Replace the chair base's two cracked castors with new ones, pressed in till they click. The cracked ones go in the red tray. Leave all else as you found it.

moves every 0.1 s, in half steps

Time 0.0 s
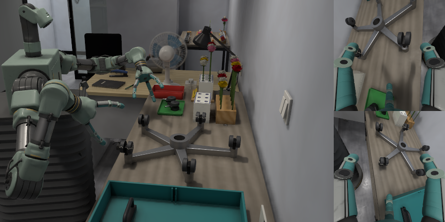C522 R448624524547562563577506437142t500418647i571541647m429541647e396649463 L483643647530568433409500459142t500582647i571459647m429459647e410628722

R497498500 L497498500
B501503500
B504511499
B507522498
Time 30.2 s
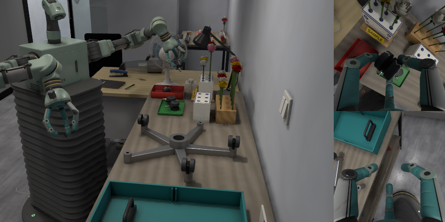C522 R412631517530583453413544521060t500462647i533519647m467519646e328592524 L521624733549587504579458454047t500530645i529483645m472484645e451602780

R397478448493504505500 L492556603482454500500
R418482458 L494564597482454500500
R445488472497502503500 L496574588482454500500e442534529
R472492484 L497582581480454499500e445536525
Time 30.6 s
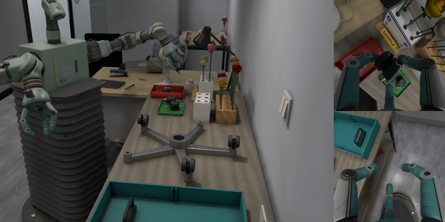C522 R398628509528582450412543521060t500462647i533519647m467519646e314594526 L520635749547588507587455482047t500530645i529483645m472484645e440607786

L499588570481456497500e453542518
L499590557481456497500
L499582541483462499500
R497498500 L498568524487470500500
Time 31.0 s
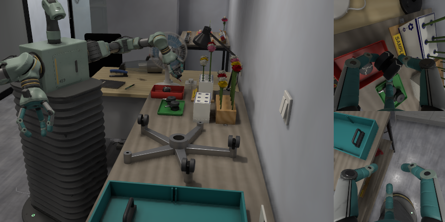C522 R397628508527582450412542521060t500462647i533519647m467519646e313594527 L520650760546588509588453509047t500530645i529483645m472484645e433613788

L498546512491480498500
L497522503
L497506500498496499500i465518481m537520476
hold
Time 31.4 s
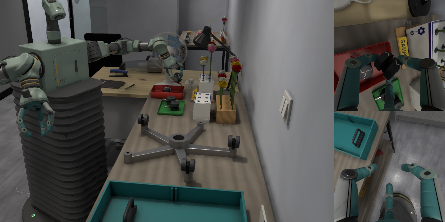C522 R396628508527582450412542521060t500462647i533519647m467519646e313594527 L520656761546588510586453519047t500530645i529483645m472484645e432615789

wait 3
R499498502
L499494502
hold
hold
L497496500
hold
hold
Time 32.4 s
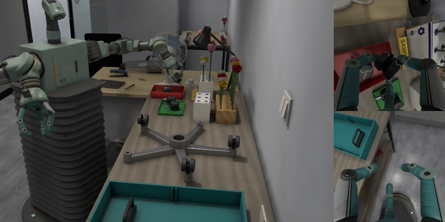C522 R397628508527582450412542521060t500462647i533519647m467519646e313594527 L520656762546588510586453518047t500530645i529483645m472484645e432615789

L494506498500492500500
L491516492500482500500
L489534485500472500500
L489546483500468500500
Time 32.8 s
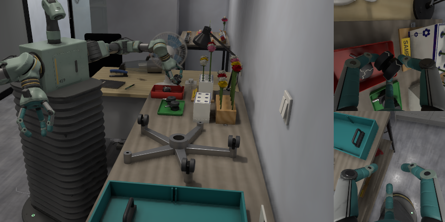C522 R397628508527582450412542521060t500462647i533519647m467519646e313594527 L519660760544588515584453528047t500530645i529483645m472484645e433615788

L490558487500474500500e518510491
L492560494500484500500e509510495
L495552496t499474489i465517482m537521475e505508497
L496542499t499480492i473514488m530516483e504498498
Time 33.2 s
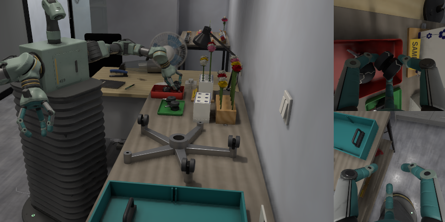C522 R397628508527582450412542521060t500462647i533519647m467519646e313594527 L518670759542589519581453535047t500530645i529483645m472484645e435616788

L497524500t500493498i490505497m511506496
Lt500501500i501500500m499500500
Lt500502500i501500500m498499500
Lt500503500i502499500m498499500
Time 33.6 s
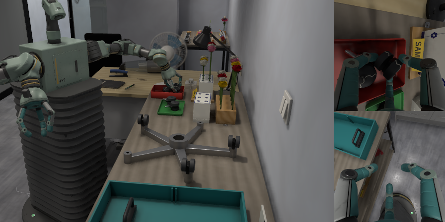C522 R397628508527582450412542521060t500462647i533519647m467519646e313594527 L518673759542589519581453535053t500533645i531482646m470483646e435616787

Lt500503500i502499500m497498500
Lt500506501i504498501m496497501
Li504498501
Lt500504501
